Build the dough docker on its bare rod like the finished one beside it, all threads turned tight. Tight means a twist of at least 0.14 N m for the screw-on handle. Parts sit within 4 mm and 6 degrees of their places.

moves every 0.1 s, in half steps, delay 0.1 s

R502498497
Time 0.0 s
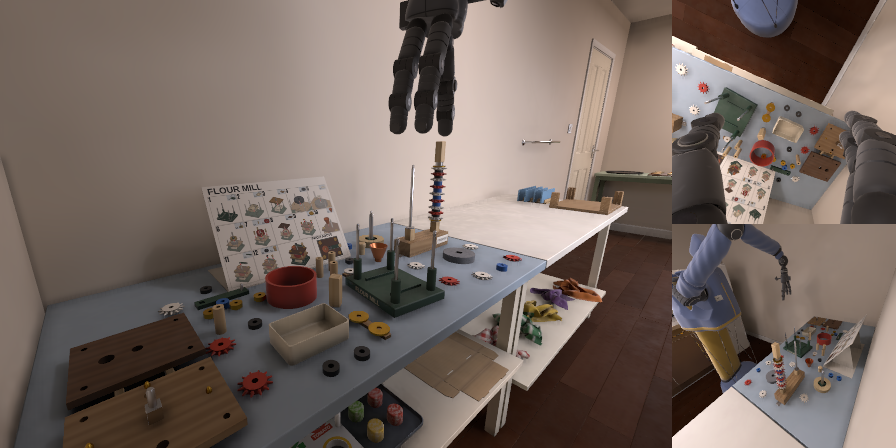C515 R535490365500600500449499414152t500408677i515590678m485590678e614380438

hold
hold
R499498497
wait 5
R504500498t500501500i500499500m500499500
R513506506t500509500i500491500m500491500
R525516520t500512500i500488500m500488500
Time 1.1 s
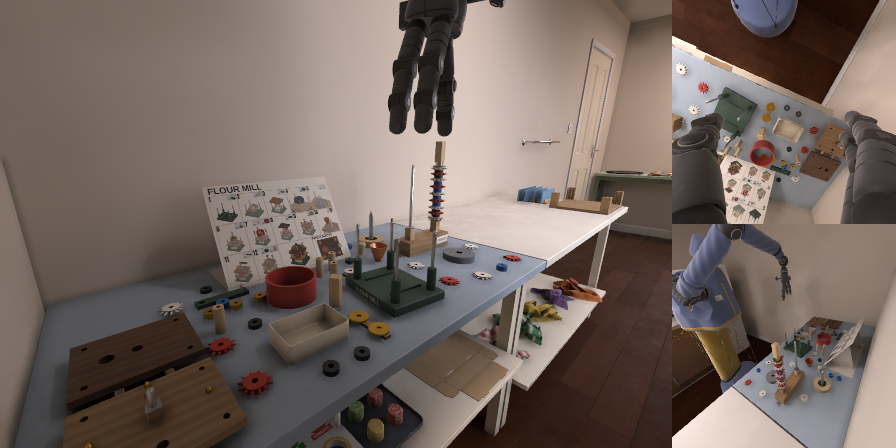C515 R535491365500600500449500414152t500408677i515590678m485590678e614380438

R541526535t500511500i500489500m500489500
R553534546t500508499i500490499m500490499
R565542557t500506500i500489500m500489500e534518571
R574550565t500506500i500489500m500489500e540520576
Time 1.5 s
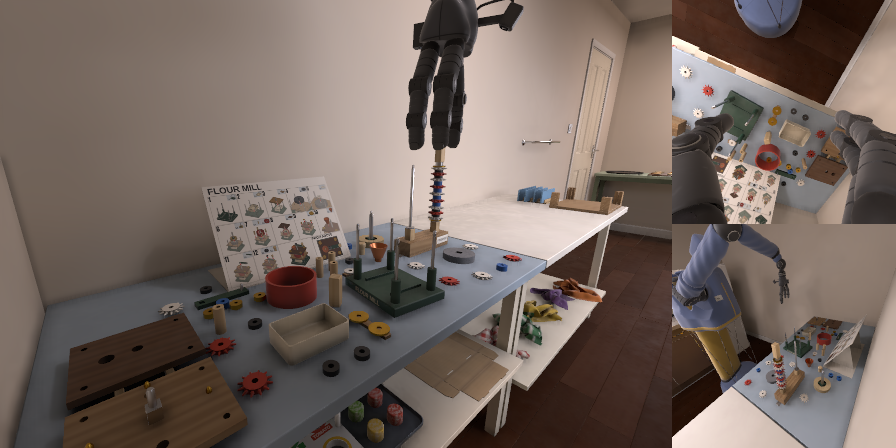C515 R543496372499600500449499414131t500422677i515576679m485576679e618383448

R581552570t500506500i500489500m500489500e546526582
R582554571t500507500i500489500m500489500e547532583
R581552570501500498500t500508500i500489500m500489500e550532580
R579550569t500508500i500489500m500489500e551530574
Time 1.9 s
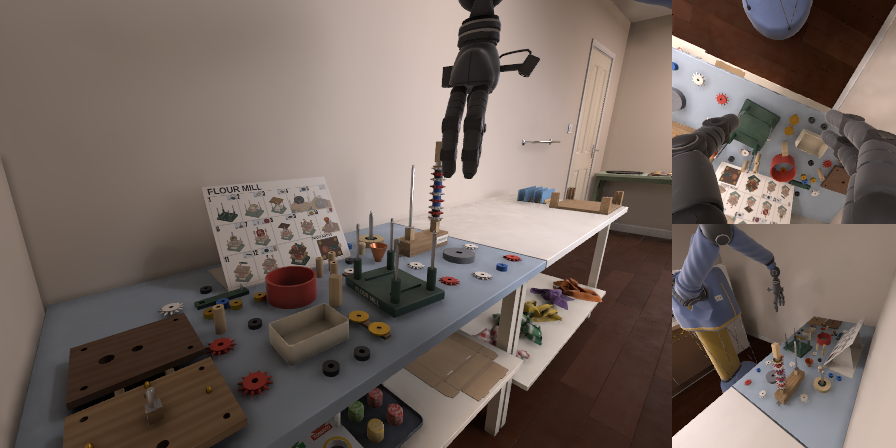C515 R559508387499600500449499414110t500430677i515562678m485562678e628387466

R575544564t500509500i500489500m500488500e552528569
R570538560t500509500i500488496m500488496e552526565
R570536557t500509500i500488491m500488491e555528562
R570538560t500509500i500488485m500488485e560530561
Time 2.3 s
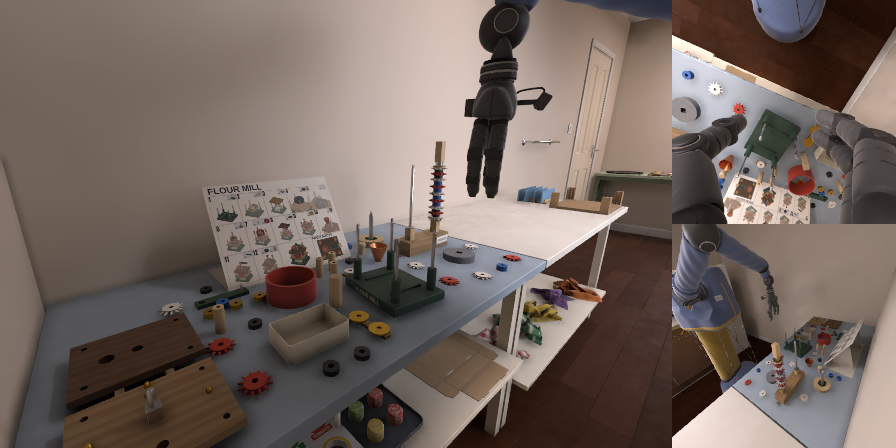C515 R575518402499600500449499414086t500440677i515549678m485548678e639393481

R574540565t500509500i500495493m500496493e566532562
R574540565t500511493i500496492m500497492e569532562
R569538559t500511488m500498496e566532555
R558534550t500511484m500498496e558530547
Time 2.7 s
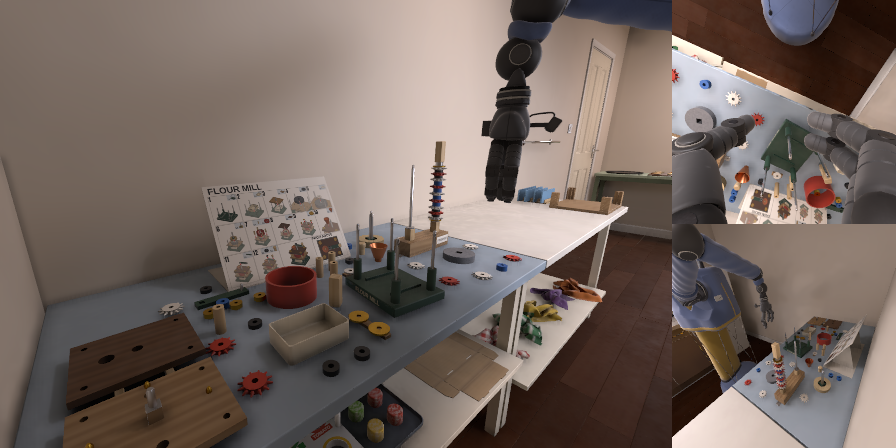C515 R592528418499600500449499414060t500454674i515536664m485537664e656400497

R541524535t500510496i500496498m500496498e544524535
R526514523t500499502i500500499m500500499e530516523
R515508510t500500498i500501500
R508502503t500503497i500498499m500498499
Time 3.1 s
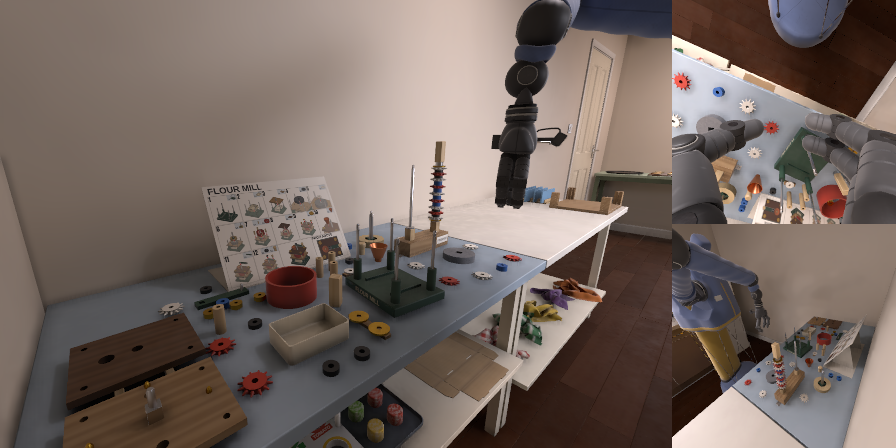C515 R600533425500600500449500414049t500462667i515534661m485534661e663404502

Rt500510496i500493498m500493498
Rt500500497i500501500m500501500
Ri500503501m500503501
hold
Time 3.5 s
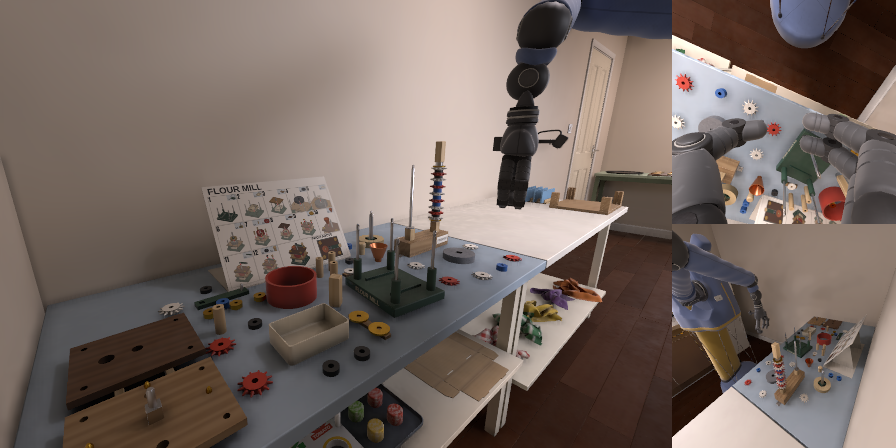C515 R601534426500600500449500414040t500468662i515531660m485531660e663404502

hold
hold
R501496496
R501494496
hold
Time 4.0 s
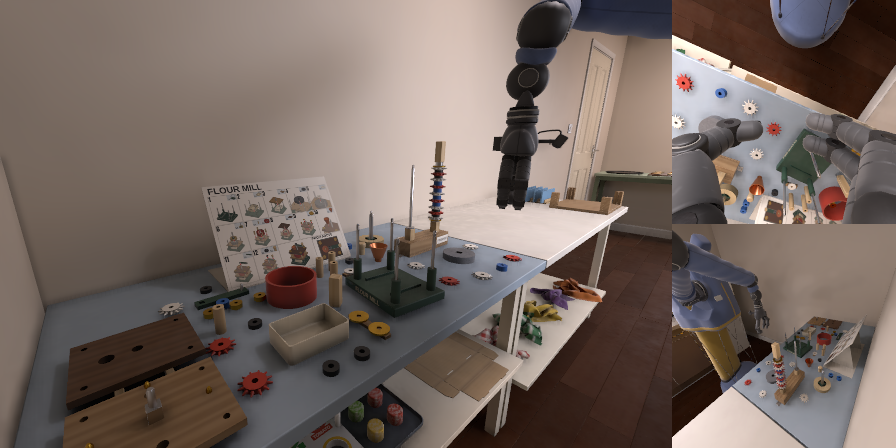C515 R601533426500600500449500414049t500463660i515535661m485535661e663404502

hold
R501498496
hold
R501494496
R501484498e505492503
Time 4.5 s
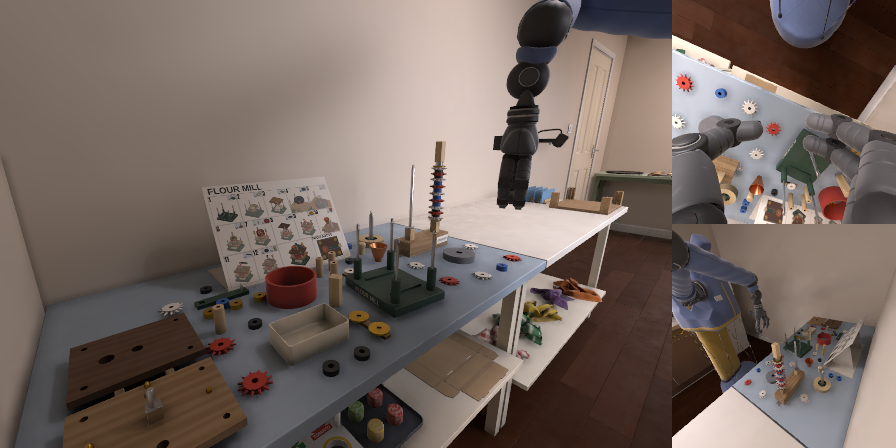C515 R601533426500600500449500414049t500463660i515535661m485535661e663404501

R501470498e505476503
R502456497e505464503
R501446496e508458503
R501448496e507460505
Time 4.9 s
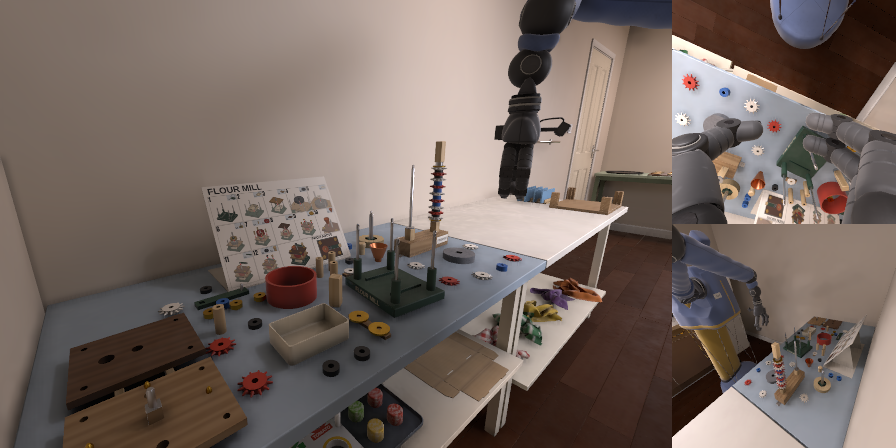C515 R601524426500600500449500414049t500463660i515535661m485535661e664396501

R501454498e505462503
R501458498e504464505
R499456497e504464505
R501456496e504462505
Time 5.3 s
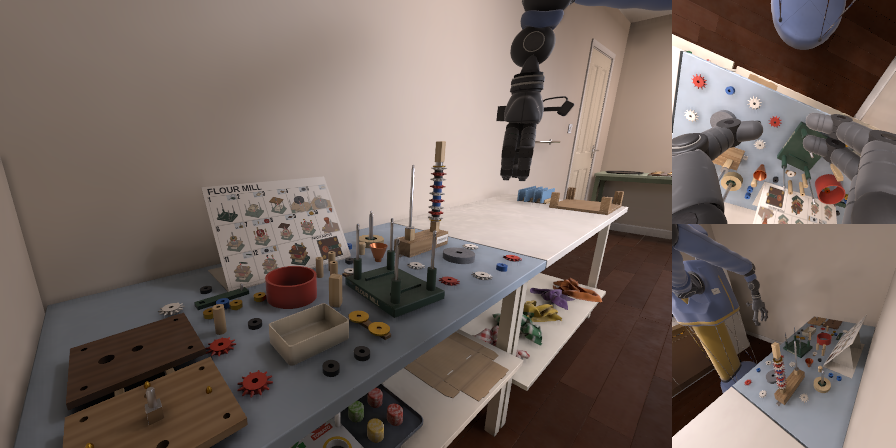C515 R601516426500600500449500414049t500463660i515535661m485535661e664389501

R502456497e505462503
R502458497e505464503
R501464496e502468504
R499476497e498478506
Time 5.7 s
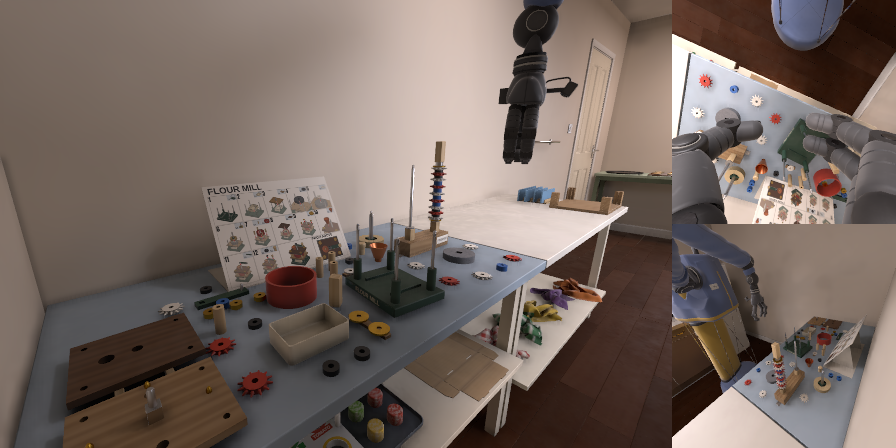C515 R601507426500600500449500414049t500463660i515535661m485535661e664378501

Re499490504
hold
hold
hold
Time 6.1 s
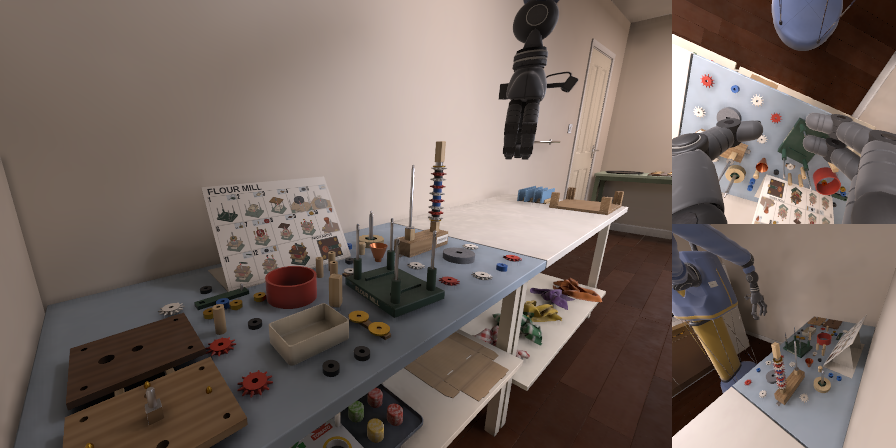C515 R601506426500600500449500414049t500463660i515535661m485535661e663376501

hold
B501501502
B504504510
B509509521
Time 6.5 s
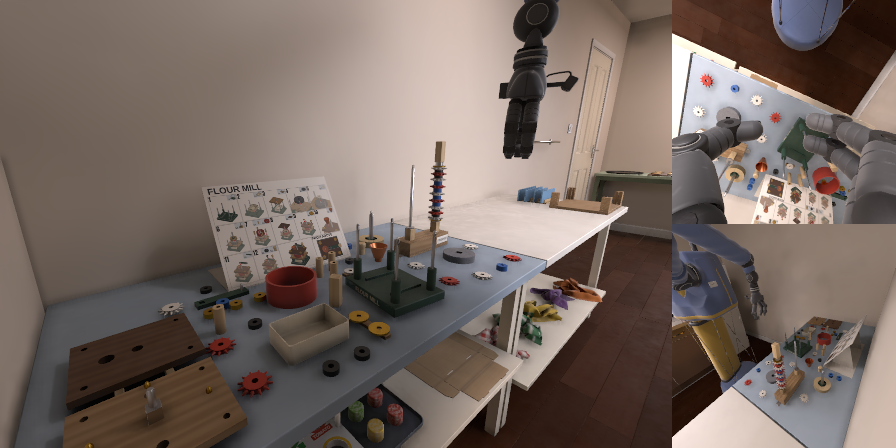C515 R600506425500600500450500413049t500463660i515535661m485535661e662376501

B514515533
B519520544
B523524554
B526528563
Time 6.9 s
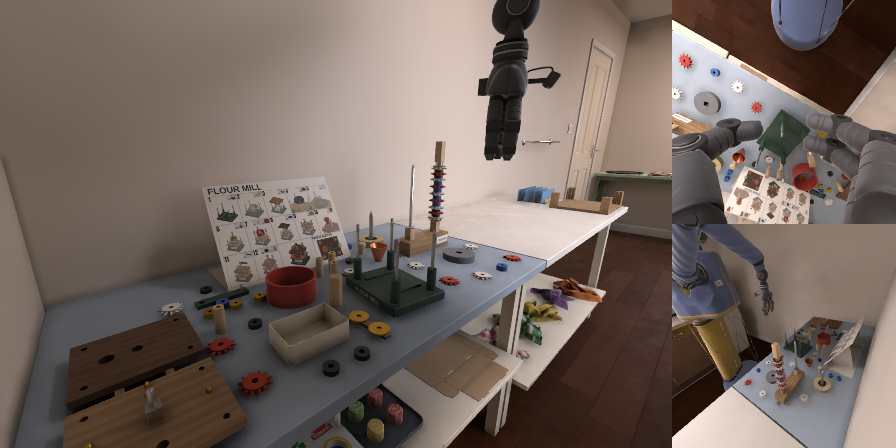C515 R576506407500600500461500408049t500463660i515535661m485535661e627376490

B529532570
R505496496 B531534575
B532535579
B532536581
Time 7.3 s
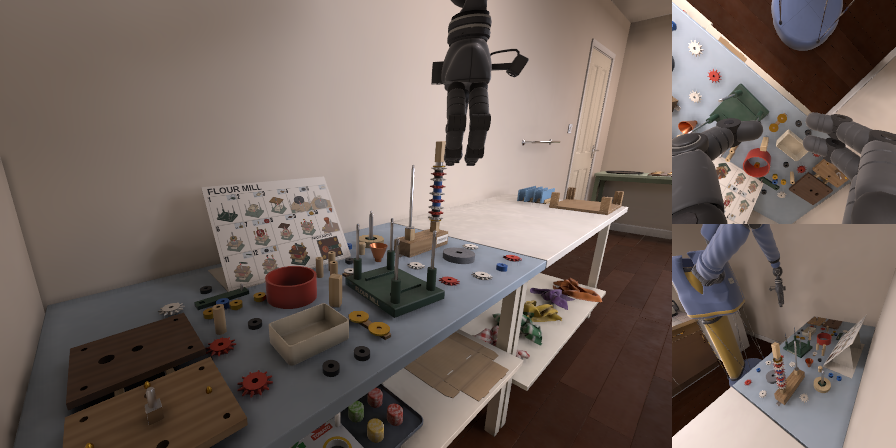C515 R548506376500600500479500402049t500463660i515535661m485535661e589376471

B532536580
B532535576
B530533572
B527530566
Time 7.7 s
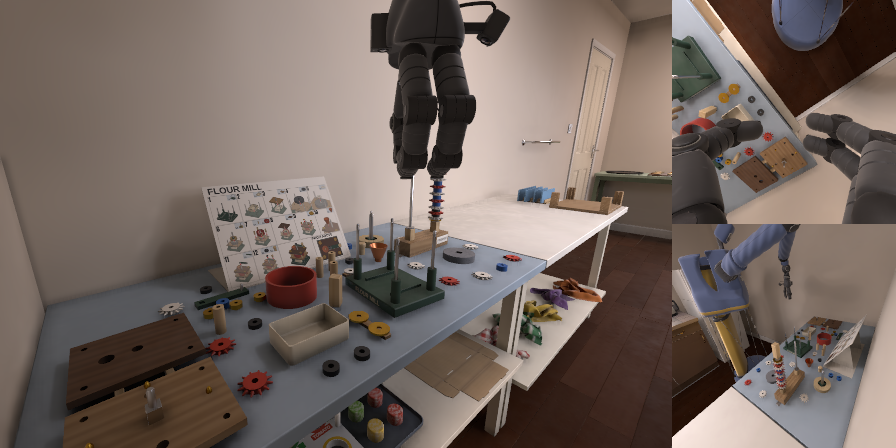C515 R521506332500600500502500400049t500463660i515535661m485535661e539376434

B524526558
B520521548
B515516537
B511511525
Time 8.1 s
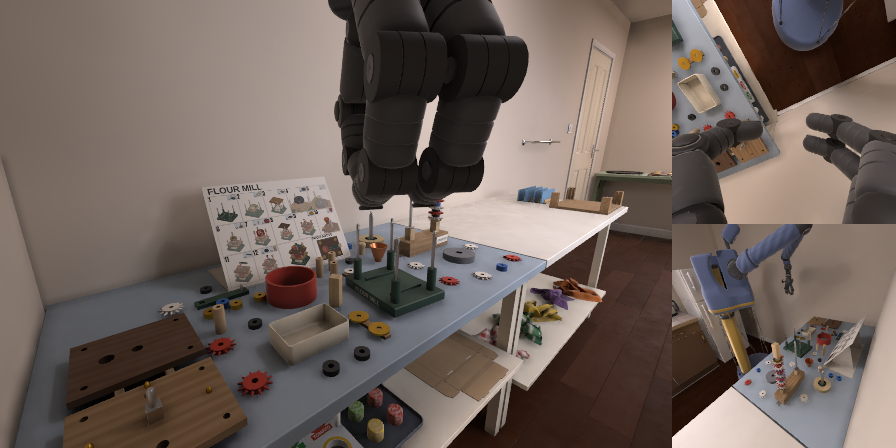C515 R509506298500600500518500402049t500463660i515535661m485535661e509376399

B506506513
hold
hold
hold
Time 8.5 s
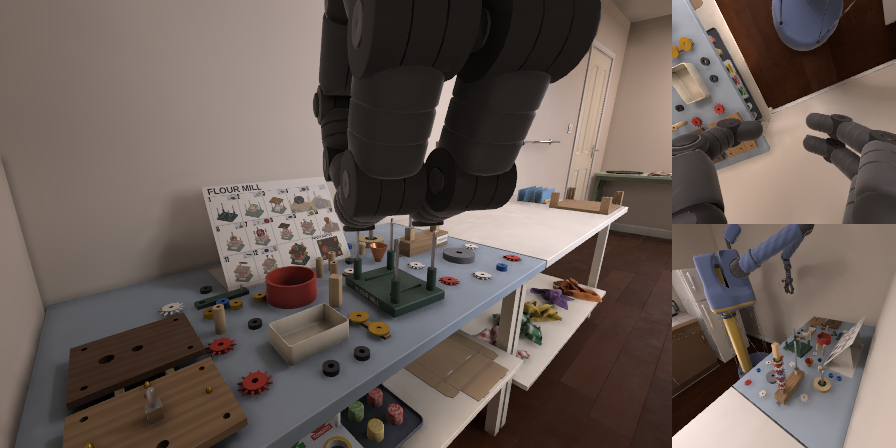C515 R507506291500600500522500402049t500463660i515535661m485535661e501376389

hold
hold
hold
hold
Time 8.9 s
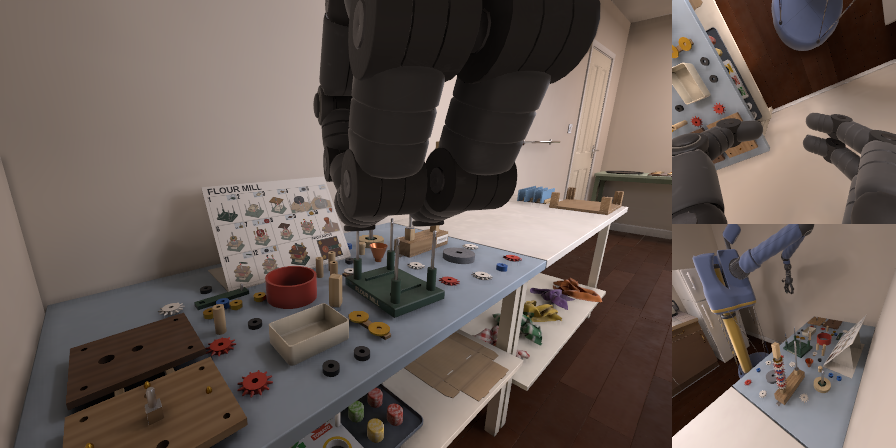C515 R507506291500600500522500402049t500463660i515535661m485535661e501376388

hold
R507508515t500501499
R509522533500502500500t500503499i500498500m500498500
R512538554500504500500t500502499i500499499m500498499
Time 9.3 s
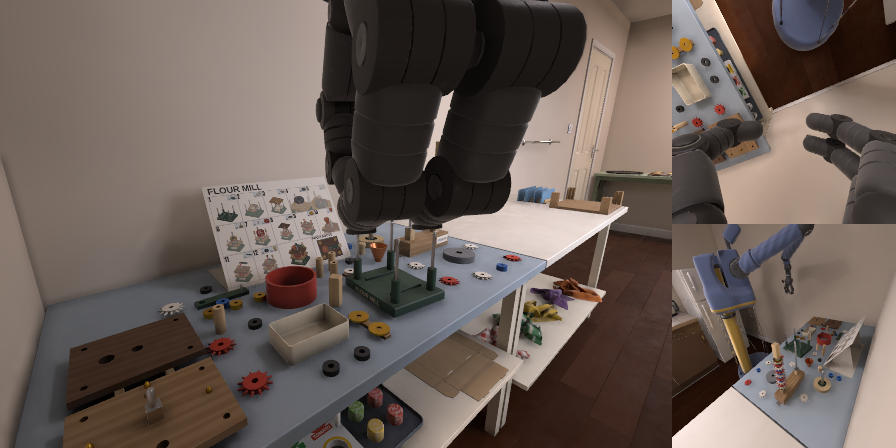C515 R508507293500600500522500402049t500464659i515535661m485535661e501377390

R514550568500504500500t500503499i500498499m500498499e514542568
R517560585500506500500t500505499i500496499m500496499e522550581
R519566596500508500500t500508496i500493497m500494497e532560595
R519568603502510501500t500498500i500501500m500501500e539564602
